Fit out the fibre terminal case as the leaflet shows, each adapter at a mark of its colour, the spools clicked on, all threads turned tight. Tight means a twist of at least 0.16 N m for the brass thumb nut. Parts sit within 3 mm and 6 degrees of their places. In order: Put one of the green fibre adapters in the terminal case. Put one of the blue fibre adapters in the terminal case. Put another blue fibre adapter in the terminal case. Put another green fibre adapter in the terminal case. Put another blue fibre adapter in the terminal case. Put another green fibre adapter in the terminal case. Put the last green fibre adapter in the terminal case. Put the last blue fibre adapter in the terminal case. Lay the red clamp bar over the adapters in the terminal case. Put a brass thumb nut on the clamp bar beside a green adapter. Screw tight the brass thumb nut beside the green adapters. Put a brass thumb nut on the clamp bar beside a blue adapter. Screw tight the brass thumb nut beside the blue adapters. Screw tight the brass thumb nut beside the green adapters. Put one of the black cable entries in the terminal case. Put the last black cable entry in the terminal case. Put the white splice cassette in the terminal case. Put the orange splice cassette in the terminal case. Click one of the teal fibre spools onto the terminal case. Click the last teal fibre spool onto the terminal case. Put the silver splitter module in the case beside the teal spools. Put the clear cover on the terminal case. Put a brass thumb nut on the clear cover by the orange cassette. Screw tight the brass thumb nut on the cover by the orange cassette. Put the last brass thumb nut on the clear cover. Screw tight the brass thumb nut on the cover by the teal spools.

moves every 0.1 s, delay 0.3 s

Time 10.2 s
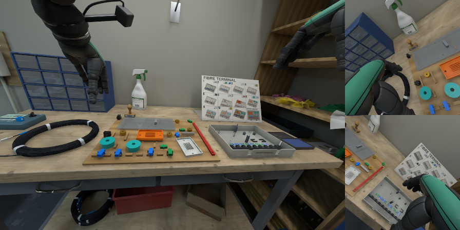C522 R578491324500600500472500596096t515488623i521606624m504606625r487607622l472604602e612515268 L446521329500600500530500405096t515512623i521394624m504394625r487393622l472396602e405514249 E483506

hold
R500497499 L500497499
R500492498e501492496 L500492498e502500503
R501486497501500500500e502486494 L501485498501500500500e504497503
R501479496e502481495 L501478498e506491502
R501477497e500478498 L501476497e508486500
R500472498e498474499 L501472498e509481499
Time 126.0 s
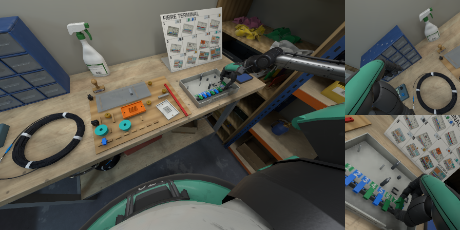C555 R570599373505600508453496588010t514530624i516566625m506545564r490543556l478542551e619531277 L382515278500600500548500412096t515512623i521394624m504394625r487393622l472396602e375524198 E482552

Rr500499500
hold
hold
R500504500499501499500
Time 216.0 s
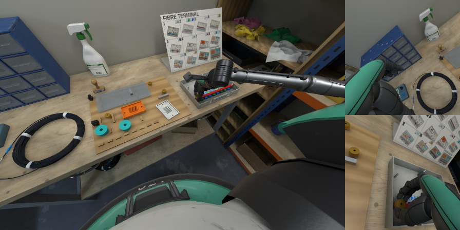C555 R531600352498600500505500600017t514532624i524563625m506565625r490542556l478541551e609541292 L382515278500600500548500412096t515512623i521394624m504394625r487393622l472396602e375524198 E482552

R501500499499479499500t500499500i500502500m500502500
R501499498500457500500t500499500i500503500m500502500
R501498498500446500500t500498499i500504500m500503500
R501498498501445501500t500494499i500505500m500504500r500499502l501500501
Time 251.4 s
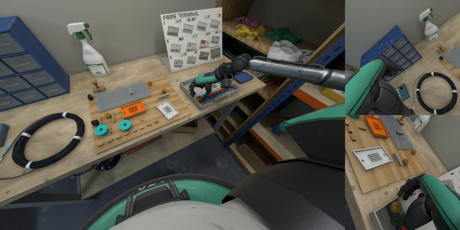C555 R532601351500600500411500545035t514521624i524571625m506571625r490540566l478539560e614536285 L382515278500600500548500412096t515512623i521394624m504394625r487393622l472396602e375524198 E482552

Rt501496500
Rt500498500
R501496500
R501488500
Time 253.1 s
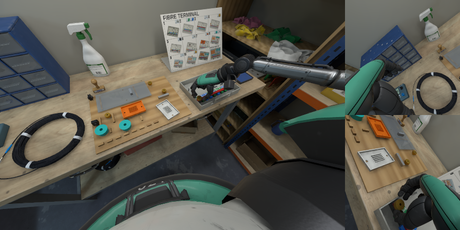C555 R533600348500600500411500545028t516527623i523571625m506570624r490540565l479539559e616535283 L382515278500600500548500412096t515512623i521394624m504394625r487393622l472396602e375524198 E482552

hold
R500502500500498500500t500502500i500499500m500499500
R500503500500496500500t501509499i500496500m500496499r500500498l500500499
Rt500505500m500495500r501500500l500499500
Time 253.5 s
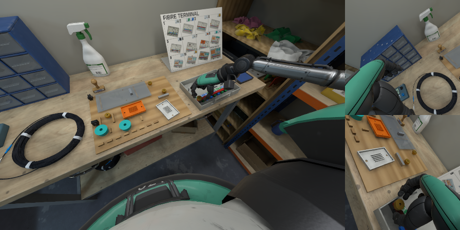C555 R533600348500600500411500545035t515522624i523572625m506572625r490540566l479539560e616535283 L382515278500600500548500412096t515512623i521394624m504394625r487393622l472396602e375524198 E482552

R500500500500498500500t500508500i500491500m500491500r501500500l500499500
Rt500502500i500497500m500499500r500500501l501500500
Rt502518495i499490498m500492497r499500498l500501498
Rt503529488i498486495m499487494r499500497l501500497
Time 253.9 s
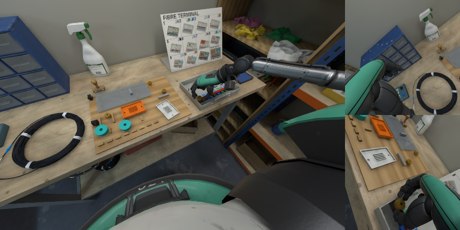C555 R533601348500600500409500542026t515527624i524569625m506569625r490540565l479539559e616535283 L382515278500600500548500412096t515512623i521394624m504394625r487393622l472396602e375524198 E482552

Rt503524491i498488496m499488495r500500497l501500497
Rt503525490i498487495m499487495r500500497l501501497
Rt504528488i498485495m500485494r500500497l501500497
Rt504531486i498484494m500483493l500500498
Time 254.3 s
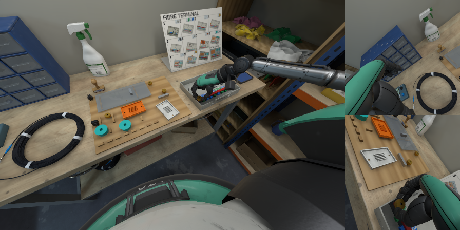C555 R533601348500600500409500541016t515532623i524563625m506565624r490540564l479539558e616535283 L382515278500600500548500412096t515512623i521394624m504394625r487393622l472396602e375524198 E482552

R500499500500501500500t505534483i497483493m500482492r500500497l500500498
R500499499500506500500t505536482i497482493m499481491l500500498
R499500499500511500500r500501497l500501498
R499500500500513500500l500501498
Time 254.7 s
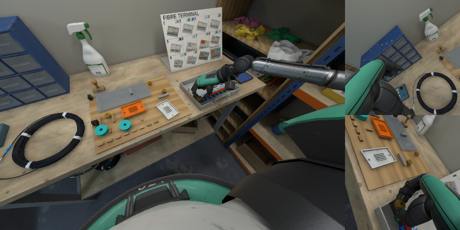C555 R533601348500600500409500541015t515533623i524562625m506564625r490540561l479539555e616535283 L382515278500600500548500412096t515512623i521394624m504394625r487393622l472396602e375524198 E482552

R499499500500513500500
R499499500500513500500t509534484i496486495m501482492r500501499l500501499
R499500500500513500500
R499500500500514500500t511532485i496488495m501483492r500501499l500501499
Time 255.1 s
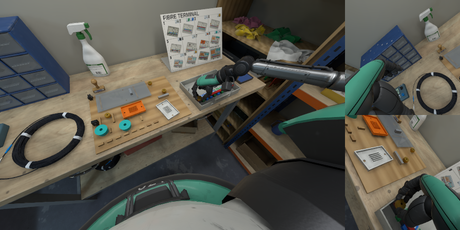C555 R533601348500600500415499552013t512533623i525560624m504563625r490541558l479540552e616535282 L382515278500600500548500412096t515512623i521394624m504394625r487393622l472396602e375524198 E482552

R499500500499514500500t512531486i497488495m500483492r499501499
R500500501499514500500t513529488i497489496m500483493
R500500501500514499500t512528488i497490496r500501499
R501500501500514499500t504525489i498492497
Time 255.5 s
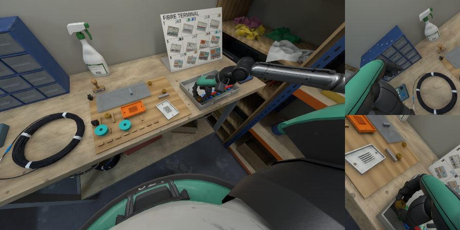C555 R533601348499600501426499567014t509533623i524559624m505564625r490542557l478541551e617534281 L382515278500600500548500412096t515512623i521394624m504394625r487393622l472396602e375524198 E482552

R501500502500513499500i498493497
R502500502500508500500t503525490m500482492
hold
Rt497519492i499493498m499480491
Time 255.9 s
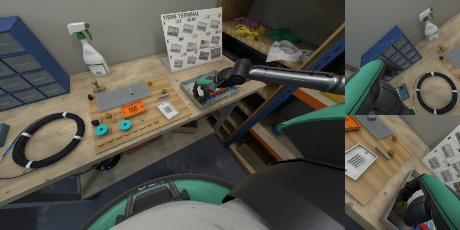C555 R532601348500600501438499579011t517535623i523557624m506565625r490542556l478542551e617535282 L382515278500600500548500412096t515512623i521394624m504394625r487393622l472396602e375524198 E482552

R504501502499501499500t495515494
Rt495513494i499492497m499486494
Rt495511495i499492497m500488495
Rt495510496i499493498m500489496
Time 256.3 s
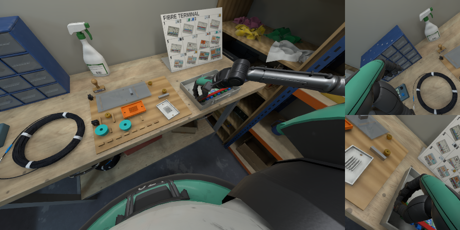C555 R532600348499600501445499584000t523546620i522556623m506562625r490543556l478542551e617535282 L382515278500600500548500412096t515512623i521394624m504394625r487393622l472396602e376524198 E482552

Rt494503499i500498499m500494497r500499502l500499501
Rt492488503i500508501m501503499r500499504l501498505
Rt492478504i501514501m501509500r500498508l501498508
Rt491475504i501513501m501510500r500499505
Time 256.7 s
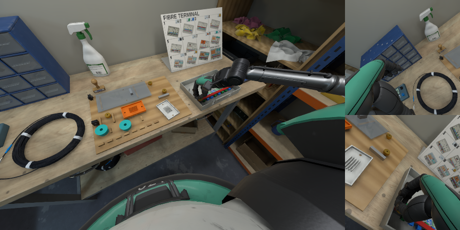C555 R532600348499600500446499584000t523546620i523556624m505561625r490543556l478542551e616535282 L382515278500600500548500412096t515512623i521394624m504394625r487393622l472396602e376524198 E482552

Rt490473504m500508501
Rt489476502m500503500r500500502l500500502
Rt496492500
Rt501502500r500500502
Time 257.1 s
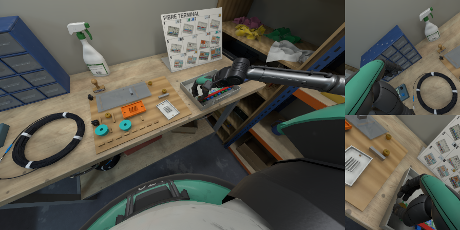C555 R532600348500600500446500584025t519530623i524569625m507570625r490541563l479539558e617535283 L382515278500600500548500412096t515512623i521394624m504394625r487393622l472396602e376524198 E482552

R500499500t503507500r500500502
R501498500500497500500
R501498500501484500500
R501499500501470500500
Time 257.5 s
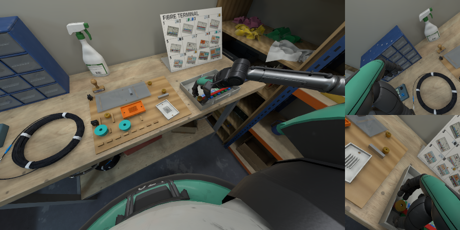C555 R533601348500600500446500584038t513518624i524571625m506571625r490541565l479539559e616535282 L382515278500600500548500412096t515512623i521394624m504394625r487393622l472396602e375524198 E482552

R502500501501462500500
R501500501500463501500
R499500501500476501500
R499499501500490501500
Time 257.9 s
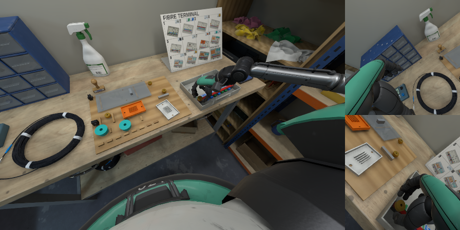C555 R533601348501600501424500565034t515522624i524571625m506571625r490541566l479539560e617534281 L382515278500600500548500412096t515512623i521394624m504394625r487393622l472396602e375524198 E482552

hold
hold
hold
hold
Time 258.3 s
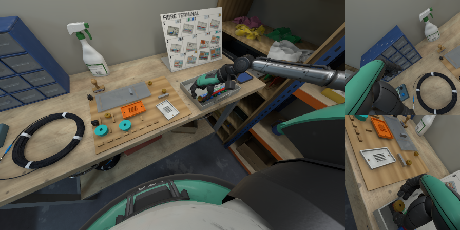C555 R533601348500600500409500541033t515522624i524571625m506571625r490541566l479539560e616535283 L382515278500600500548500412096t515512623i521394624m504394625r487393622l472396602e375524198 E482552

R501501500
hold
hold
hold
hold
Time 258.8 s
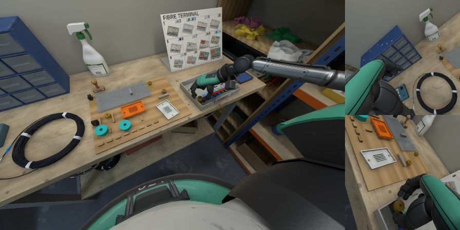C555 R533601348499600500409499541033t515522624i524571625m506571625r490541566l479539560e616535283 L382515278500600500548500412096t515512623i521394624m504394625r487393622l472396602e375524198 E482552

Rt501507499i499497500m500497499r500500499l500500499
Rt500501500i499500500m500499500r499500500l500499500
Rt501507499i499497500m500496499r500500499l500500499
R500496500t500498501i500501500m500501501r500500501l500500501
R500490500
R496483502500502500500t499494501i501504500m500504501
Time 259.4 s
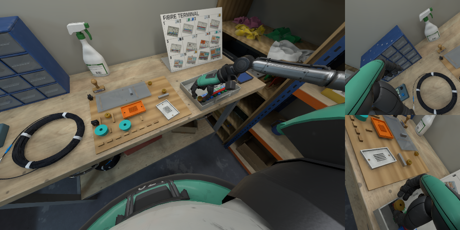C555 R533601348499600500409500541028t515526624i523569625m506569624r490540565l478539559e616535283 L382515278500600500548500412096t515512623i521394624m504394625r487393622l472396602e375524198 E482552

R487479506500505499500
R475481512500509499500t500497500
R462488519500514500500
R453495524500517500500
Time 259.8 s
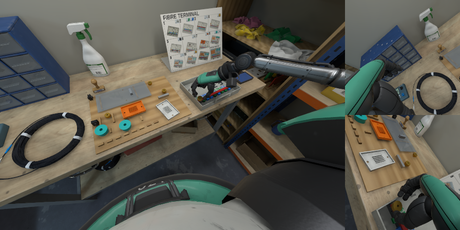C555 R533598348499600500409499541030t515525624i523570625m506570625r490540566l478539560e616535283 L382515278500600500548500412096t515512623i521394624m504394625r487393622l472396602e375524198 E482552

R450498526500519500500e466514539
R450500525500519500500e461513538
R450500525501519500500
R450500525501519500500
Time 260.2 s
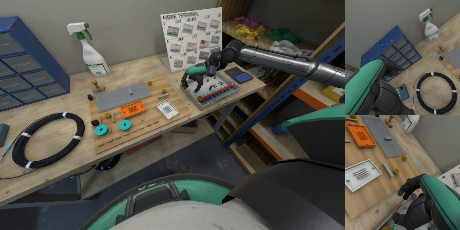C555 R519592356500600500418500558036t515521624i524573625m506572625r490540566l478539560e608540294 L382515278500600500548500412096t515512623i521394624m504394625r487393622l472396602e375524198 E482552

R450499525501520499500
R450500525501520499500
R450501526501519500500
R451504526501519500500
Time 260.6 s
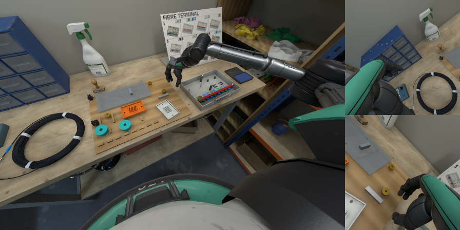C555 R498591366500600500437500578036t515521624i524573625m506572625r490540566l478539560e590545308 L382515278500600500548500412096t515512623i521394624m504394625r487393622l472396602e375524198 E482552

R452509525501518500500e436500512
R461515519501515500500
R476522512501510500500
R490522505
